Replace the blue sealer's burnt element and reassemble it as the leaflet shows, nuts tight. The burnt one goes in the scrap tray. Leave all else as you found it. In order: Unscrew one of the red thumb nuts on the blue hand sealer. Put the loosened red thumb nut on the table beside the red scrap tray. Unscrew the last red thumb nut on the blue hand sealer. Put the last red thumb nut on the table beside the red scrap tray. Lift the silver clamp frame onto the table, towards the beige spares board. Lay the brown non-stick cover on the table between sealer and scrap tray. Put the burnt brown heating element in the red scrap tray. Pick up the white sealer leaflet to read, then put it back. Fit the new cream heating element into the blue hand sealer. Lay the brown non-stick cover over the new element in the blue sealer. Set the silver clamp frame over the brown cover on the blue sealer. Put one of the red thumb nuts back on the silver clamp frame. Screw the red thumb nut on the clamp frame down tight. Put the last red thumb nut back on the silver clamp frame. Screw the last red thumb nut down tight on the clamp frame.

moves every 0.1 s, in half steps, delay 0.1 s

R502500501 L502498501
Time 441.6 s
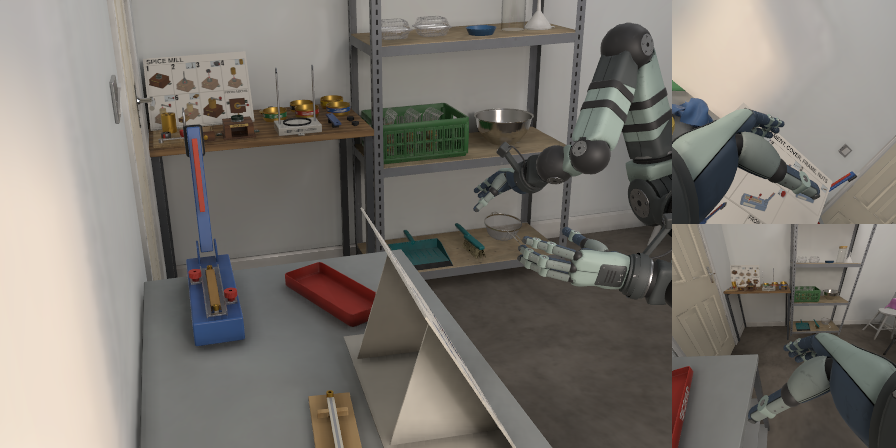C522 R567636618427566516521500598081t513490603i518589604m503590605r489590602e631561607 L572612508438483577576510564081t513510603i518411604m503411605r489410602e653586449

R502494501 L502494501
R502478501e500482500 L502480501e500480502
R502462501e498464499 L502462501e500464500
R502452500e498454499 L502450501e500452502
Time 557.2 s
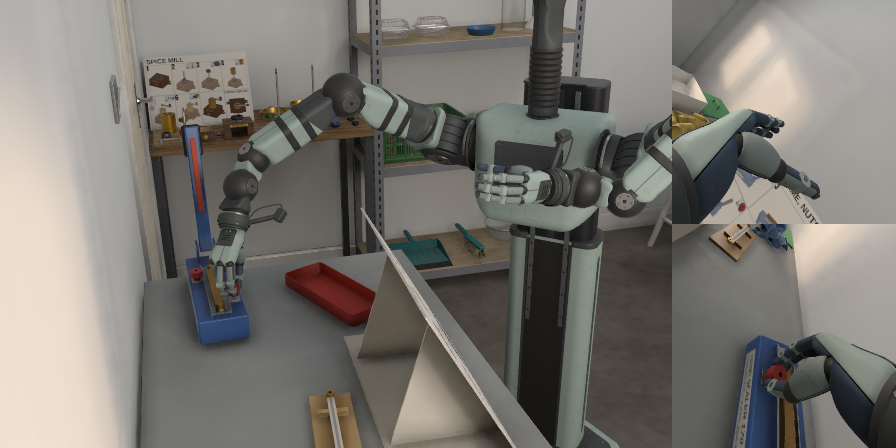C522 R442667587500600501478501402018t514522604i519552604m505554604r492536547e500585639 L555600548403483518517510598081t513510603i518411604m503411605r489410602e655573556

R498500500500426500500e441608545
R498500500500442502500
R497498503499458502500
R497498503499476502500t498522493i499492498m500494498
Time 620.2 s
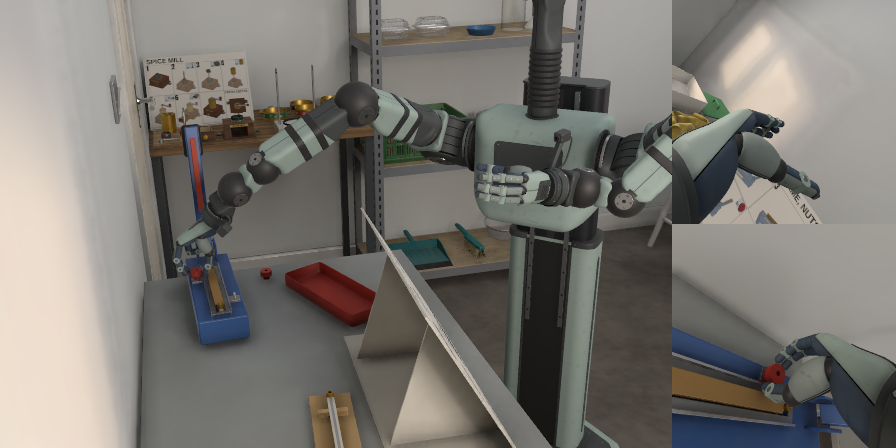C522 R420667610499600501402499521030t514517604i520560605m505560605r491534552e506587628 L555600548403483518517510598081t513510603i518411604m503411605r489410602e655573556

R502500501500556500500
R502498501500532500500
R501498504500512500500
hold
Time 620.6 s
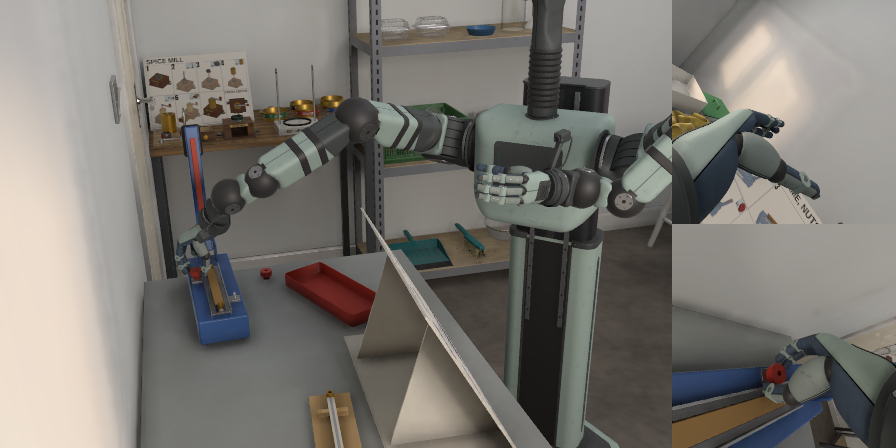C522 R420667610499600500415499552031t513517604i520561605m505561605r491534555e506594624 L555600548403483518517510598081t513510603i518411604m503411605r489410602e655573556

hold
Rt499501500m500499500
R502498501500498500500t499505500i500497500m500496500
R502498501500496500500
R502498501500492500500t500504500i500497500m500496500
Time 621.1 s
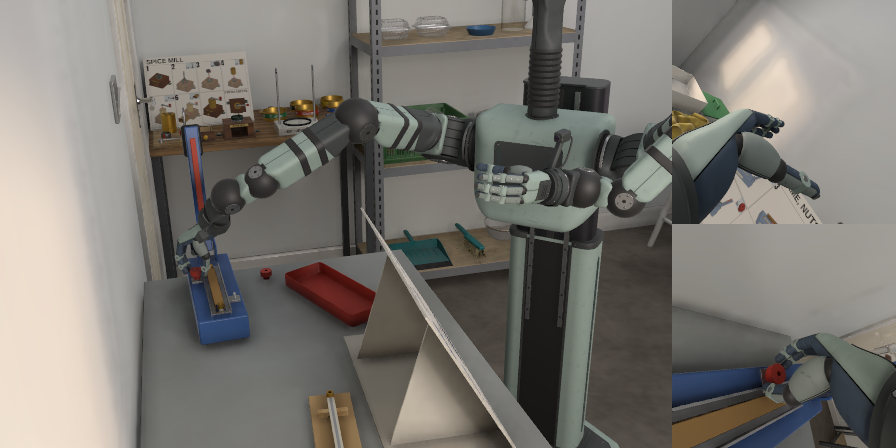C522 R420667610499600501415499552029t512519604i520560605m505560605r491534555e506594624 L555600548403483518517510598081t513510603i518411604m503411605r489410602e655573556

R502498501500482500500t500499500i500497500m500496500
R500498502500466500500i500497500
R500498502500440500500i500497500m500500501e503470514
R502498500500420500500t501505499i500501500m500499499
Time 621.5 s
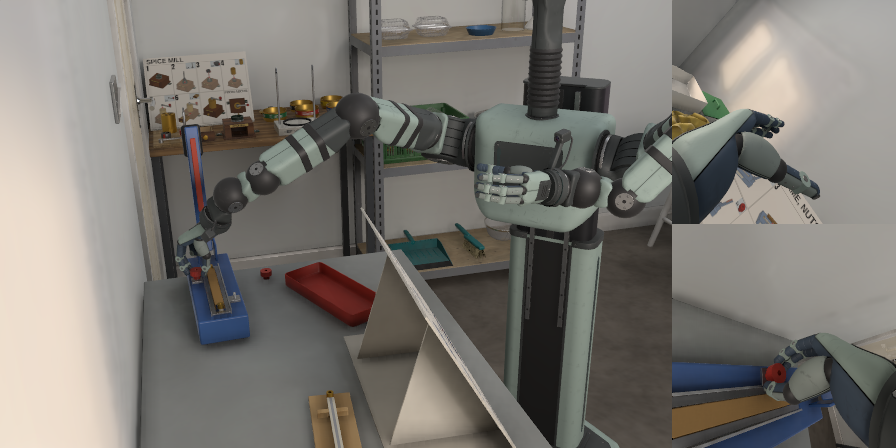C522 R420667610499600501408499540024t512520604i520556605m505555605r491534555e506591625 L555600548403483518517510598081t513510603i518411604m503411605r489410602e655573556

R504496499500412498500t501514497i499497499m500495498r500500499
R502498501500412498500t502521494i499492498m500491496r500500497
R500498500498414500500t501521494i499491498m500489496
R500496500498414500500r500500498
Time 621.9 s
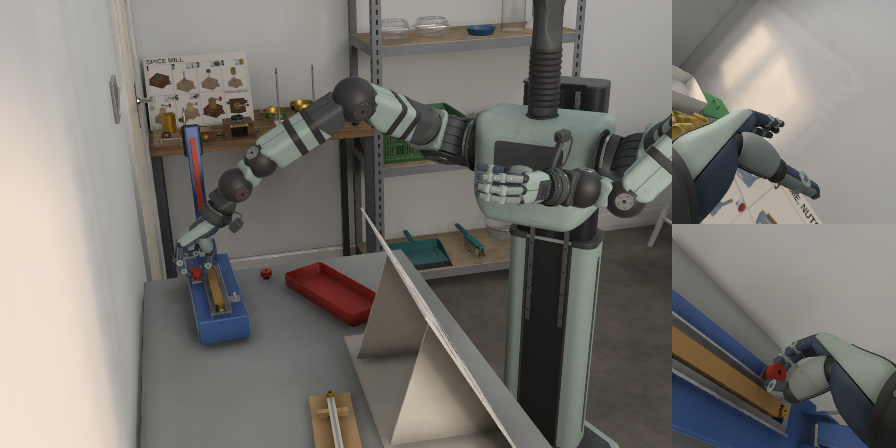C522 R420667610499600502402500480019t513523604i520555604m505555605r491534554e504585632 L555600548403483518517510598081t513510603i518411604m503411605r489410602e655573556

R500496498500408498500t501521493i499492498m499489496r500500498
R501498498500408498500r500500498
R502498500498440500500r500500498
R502498500498476500500
